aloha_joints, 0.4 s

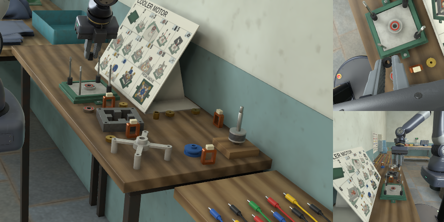R joints -9 22 108 33 49 -99, 407 151 982, 3 43 -90, 100 -6 0, 14. Torso joints 518. Camera -128 -1303 1442, 45 81 -37, 89 -44 10
[-0.160, 0.377, 1.891, 0.582, 0.858, -1.732, 0.13, 0.518]

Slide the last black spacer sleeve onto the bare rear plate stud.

[-0.268, 0.435, 1.909, 0.643, 0.781, -1.771, 0.00, 0.518]
